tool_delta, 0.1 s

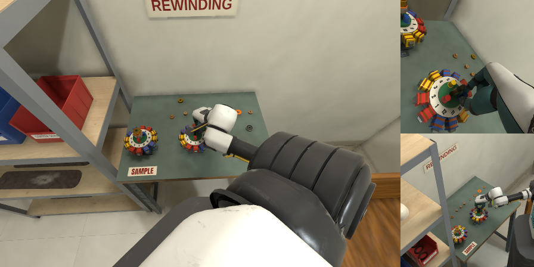R -3 604 438, -3 100 6, -47 -7 88, 0, tips 15 37 124, 16 59 125, 7 45 63, -10 43 56, -22 42 51. Base. Head -45 55. Camera 1528, 0 82 57, 100 0 0

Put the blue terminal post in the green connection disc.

R500501500500500500500t502513495i502487495m500500500r500500500l500500500 B500500500
